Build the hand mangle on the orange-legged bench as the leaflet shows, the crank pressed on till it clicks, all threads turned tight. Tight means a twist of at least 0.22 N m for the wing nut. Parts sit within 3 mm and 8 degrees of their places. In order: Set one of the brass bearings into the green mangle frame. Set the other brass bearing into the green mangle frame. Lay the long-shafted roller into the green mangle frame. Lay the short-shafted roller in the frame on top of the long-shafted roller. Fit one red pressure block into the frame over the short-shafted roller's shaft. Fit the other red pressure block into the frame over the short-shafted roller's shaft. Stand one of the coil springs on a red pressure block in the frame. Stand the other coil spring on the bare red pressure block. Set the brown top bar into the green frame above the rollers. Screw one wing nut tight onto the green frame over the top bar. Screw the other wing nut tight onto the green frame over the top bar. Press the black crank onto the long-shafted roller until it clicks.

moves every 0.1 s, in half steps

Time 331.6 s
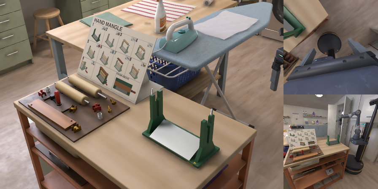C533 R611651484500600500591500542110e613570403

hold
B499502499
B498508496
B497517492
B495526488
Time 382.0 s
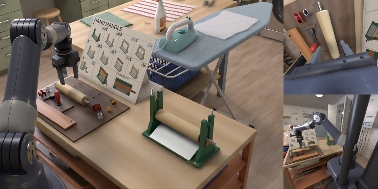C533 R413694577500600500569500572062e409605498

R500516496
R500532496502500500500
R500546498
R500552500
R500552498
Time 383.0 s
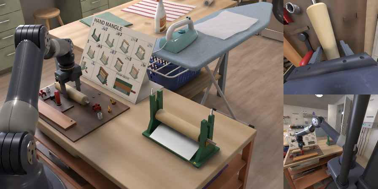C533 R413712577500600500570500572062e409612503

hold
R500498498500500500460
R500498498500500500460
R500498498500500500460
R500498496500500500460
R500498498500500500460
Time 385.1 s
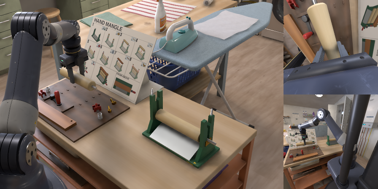C533 R426688568500600500569500572044e415597490

R582452438
R584454436
R584454436500502500500
R582452438
R584452438
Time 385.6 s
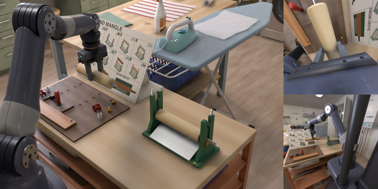C533 R448676552499600501570500571044e423587477

R584454436
R584454436
R584452436
R584454438
R582454438
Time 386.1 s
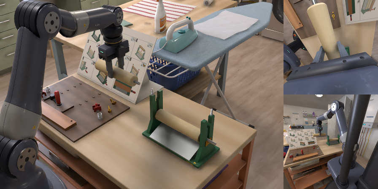C533 R471664535499600501570500571044e430582465

R584452436
R584454436
R584456438
R584456436
R584468434
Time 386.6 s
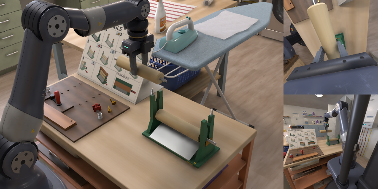C533 R494653519499600501570500572044e437581458

R586484434
R588504436
R584520436
R574534442
R564536450500502498500
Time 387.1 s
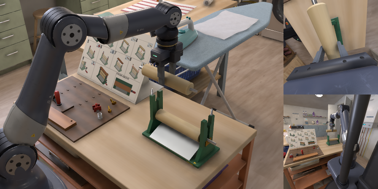C533 R517655502499600501570500572044e448585454

R552536460
R538532470
R522528480
R508522490
R500512496
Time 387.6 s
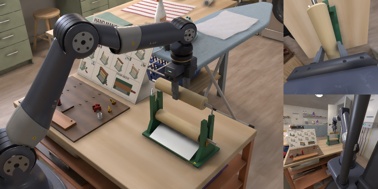C533 R526665495500600500570500571044e455589453

R500502498
hold
hold
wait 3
R496496500
hold
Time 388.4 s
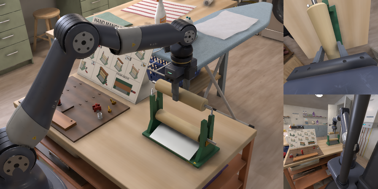C533 R526665495500600500571500571044e455589454

R496496498
hold
R498496498
hold
R500502498
R500510496
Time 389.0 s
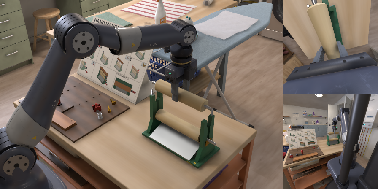C533 R526666495500600500571500571044e455589454

R500524496
R500536496
R498548498
R498554498500500500500
R498554498
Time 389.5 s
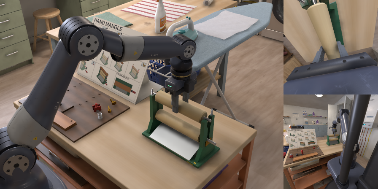C533 R527679495500600500571500571044e458591455

R498550498
R498538498
R498524498
R498510498
R498502498500500500511
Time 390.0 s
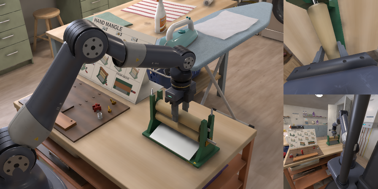C533 R527687495500600500571500571044e460594456

hold
hold
hold
hold
hold
R498480498
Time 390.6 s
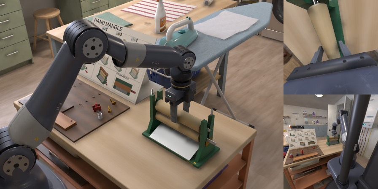C533 R526687495500600500571500571055e460594456

R498458500
R496436500500502500500
R490428504500506500500
R478426514500520500500
R460438524500534500468
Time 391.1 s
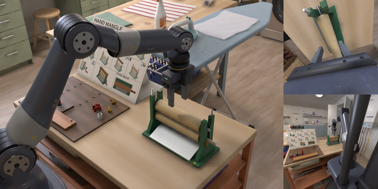C533 R523670497500600500578500563055e455589454

R440454538500544500500
R426470548500548500500
R418482552500548500500
R416488552500550500500
R418490552500550502500
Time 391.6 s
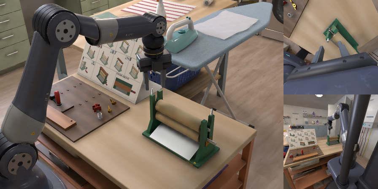C533 R503664510501600500597499523044e443583456

R418492554500550502500
R418500554502550500500
R418508552502548500500
R420522550500548502500
R424532550500550502500
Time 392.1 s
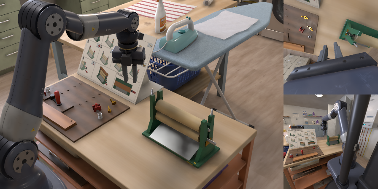C533 R481667525500600500597500477023e433581461

R426542548500550500500
R428550546502550500500
R430552544502550500500
R430550544502550500500
R430552544500550502500
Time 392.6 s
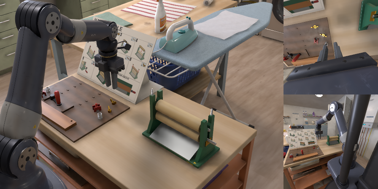C533 R462680538500600500576500435023e428583469

R432552542500550502500
R438550540502546500500
R442546536502542500500
R452540530502536500500
R464534522502528500500
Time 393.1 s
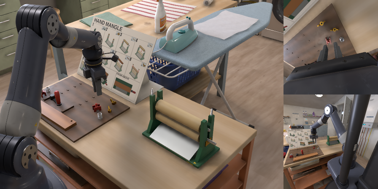C533 R446693548500600500546500411023e424589480

R478528512502518500500
R490522504500508502500
R496512500500504502500
R500504498
hold
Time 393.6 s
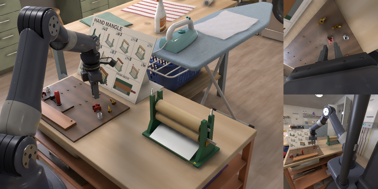C533 R444697549499600500540500408023e424591483

hold
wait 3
R502498498
hold
R502498496
hold
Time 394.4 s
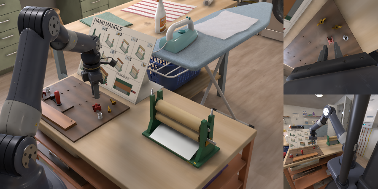C533 R445697549499600500540500408023e424591483

hold
R498514498
R496530496502498498500
R496540496
R498538496
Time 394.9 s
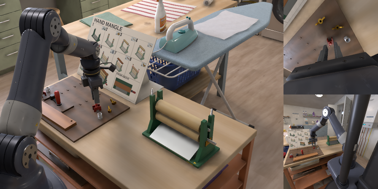C533 R444704549500600501541500409023e424593484

R500532498
R500522498
R500510498
hold
R500498498
R500498498500500500478
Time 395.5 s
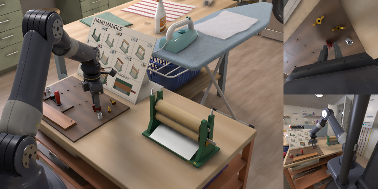C533 R444708549500600500541500409023e425595487

hold
hold
hold
hold
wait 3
R500478496
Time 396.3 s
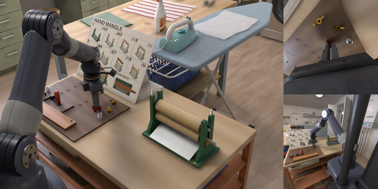C533 R444708549500600500541500409009e425595487

R504456496
R518436488500496500500
R538426478500492500500
R558428466500488500500
R574432456500486500500
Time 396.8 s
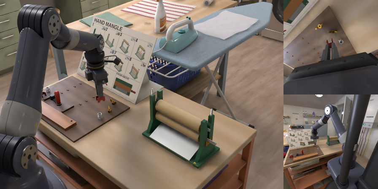C533 R451693545500600501546500411009e426588478

R580438452500486500500
R582440452500486500500
R584440452498486500500
R584440452498488500500
R582442454500488498500
